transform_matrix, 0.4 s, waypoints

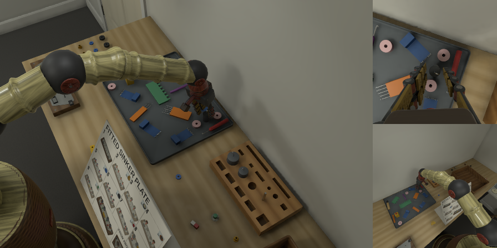R 820 243 64, 20 15 -97, 62 -78 0, 38. Base. Camera 566 -592 1196, 12 57 -81, 98 -22 -1
matrix: 0.757 0.622 0.200 0.820 0.603 -0.783 0.154 0.243 0.253 0.004 -0.967 0.064; gripper: 0.038
base: 0.000 0.000 0.000

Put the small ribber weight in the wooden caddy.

matrix: 0.756 0.622 0.203 0.820 0.601 -0.783 0.160 0.242 0.258 0.001 -0.966 0.058
